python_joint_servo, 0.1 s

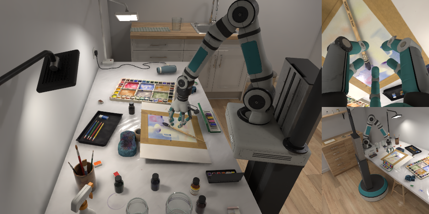R joints 22 17 138 11 22 -36, 405 -122 123, 9 4 -100, 99 6 9, 51, tips 0 -34 147, 32 -10 147, 20 27 146, -19 27 147, -32 -10 147. Torso joints 691. Base. Camera 390 914 891, 9 -83 -55, -99 -13 3
arm.servo_j([0.389, 0.298, 2.405, 0.191, 0.376, -0.629])
arm.gripper.move(0.051)
arm.move_thumb(0.000, -0.034, 0.147)
arm.move_index(0.032, -0.010, 0.147)
arm.move_middle(0.020, 0.027, 0.146)
arm.move_ring(-0.019, 0.027, 0.147)
arm.move_little(-0.032, -0.010, 0.147)
torso.move(0.691)
base.move(0.000, 0.000, 0.000)

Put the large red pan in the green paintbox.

arm.servo_j([0.216, 0.345, 2.328, 0.132, 0.397, -0.312])
arm.move_middle(0.019, 0.028, 0.147)
arm.move_ring(-0.020, 0.027, 0.147)
